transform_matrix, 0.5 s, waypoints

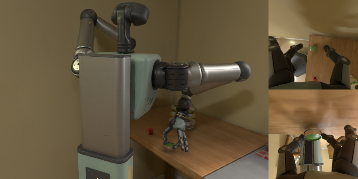R 246 -183 36, -48 17 -86, -33 -94 0, 44, tips 0 -33 145, 23 88 139, 0 29 146, -23 89 140. L 498 277 299, 24 44 -87, 87 -49 0, 59, tips 0 40 145, 23 -101 131, 0 -38 147, -23 -102 129. Base. Camera -836 -468 582, 88 41 -22, 42 -91 1
right matrix: 0.813 -0.332 -0.478 0.246 -0.284 -0.943 0.172 -0.183 -0.508 -0.004 -0.861 0.036; gripper: 0.044; thumb: 0.000 -0.033 0.145; index: 0.023 0.088 0.139; middle: 0.000 0.029 0.146; ring: -0.023 0.089 0.140
left matrix: 0.423 0.874 0.238 0.498 0.757 -0.486 0.436 0.277 0.497 -0.004 -0.868 0.299; gripper: 0.059; thumb: 0.000 0.040 0.145; index: 0.023 -0.101 0.131; middle: 0.000 -0.038 0.147; ring: -0.023 -0.102 0.129
base: 0.000 0.000 0.000

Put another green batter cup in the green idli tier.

right matrix: 0.770 -0.452 -0.450 0.269 -0.387 -0.892 0.234 -0.184 -0.507 -0.006 -0.862 0.096; gripper: 0.029; thumb: 0.000 -0.021 0.142; index: 0.023 0.078 0.145; middle: 0.000 0.013 0.142; ring: -0.023 0.088 0.140
left matrix: 0.424 0.875 0.236 0.497 0.759 -0.485 0.434 0.277 0.494 -0.005 -0.869 0.300; gripper: 0.060; thumb: 0.000 0.040 0.146; index: 0.023 -0.104 0.128
base: 0.001 0.000 0.000
